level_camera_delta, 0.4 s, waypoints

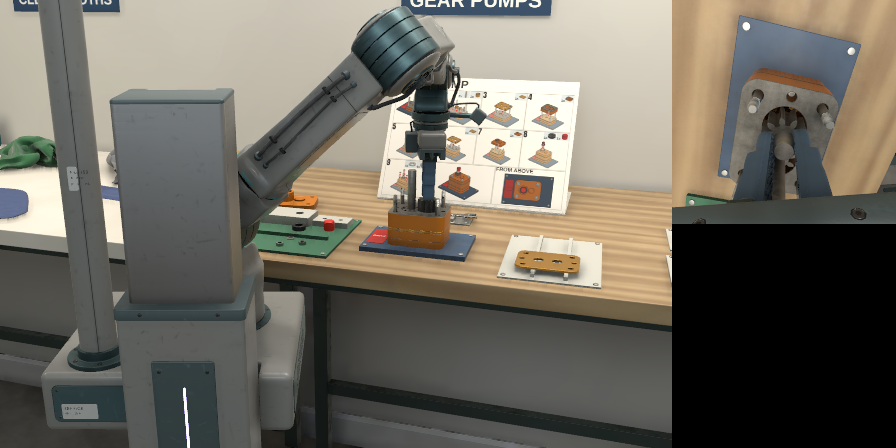R 169 390 1395, -1 100 0, -2 0 -100, 15. Camera 492, 0 31 95, 100 1 0

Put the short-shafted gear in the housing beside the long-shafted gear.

R500510500500500500485
